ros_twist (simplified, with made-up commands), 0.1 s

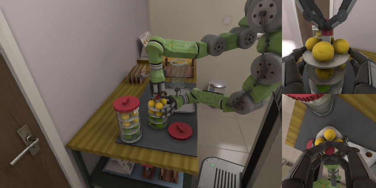R 479 204 206, 0 0 -100, 67 -74 -1, 0, tips 19 -3 145, 18 10 144, -18 7 144, -18 -6 144. L 484 199 128, 69 72 -3, 72 -69 0, 100, tips 19 51 147, 18 -65 145, -18 -71 147, -18 71 147. Base. Camera 184 861 632, 45 -74 -50, -88 -47 -8

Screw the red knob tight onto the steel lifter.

right_twist: {linear: {x: -0.006, y: 0.005, z: -0.003}, angular: {x: 0.01, y: -0.01, z: -1.72}}
right_gripper: {position: 0.000}
right_thumb: {thumb_x: 0.000, thumb_y: 0.000, thumb_z: 0.000}
right_index: {index_x: 0.000, index_y: 0.000, index_z: 0.000}
right_middle: {middle_x: 0.000, middle_y: 0.000, middle_z: 0.000}
right_ring: {ring_x: 0.000, ring_y: 0.000, ring_z: 0.000}
left_twist: {linear: {x: 0.000, y: 0.000, z: 0.000}, angular: {x: 0.00, y: 0.00, z: 0.00}}
left_gripper: {position: 0.084}
left_thumb: {thumb_x: 0.000, thumb_y: 0.000, thumb_z: 0.000}
left_index: {index_x: 0.000, index_y: 0.000, index_z: 0.000}
left_middle: {middle_x: 0.000, middle_y: 0.000, middle_z: 0.000}
left_ring: {ring_x: 0.000, ring_y: 0.000, ring_z: 0.000}
cmd_vel: {linear: {x: 0.000, y: 0.000}, angular: {z: 0.00}}
